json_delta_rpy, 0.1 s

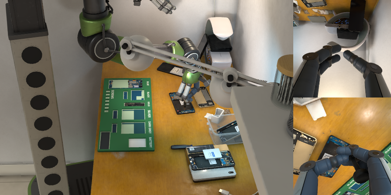R 417 -126 52, -15 -6 -99, -85 -50 16, 0, tips 0 4 125, 12 -1 128, -12 4 128. L 438 165 302, 71 -29 -64, 35 94 -4, 4, tips 0 11 146, 12 -10 147, -12 -10 147. Base. Camera -116 -1398 1054, 23 78 -58, 96 -28 0

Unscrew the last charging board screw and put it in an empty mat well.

{"right": {"position": {"x": 0.4, "y": 0.5, "z": -1.3}}, "left": {"grip": 0.04}}
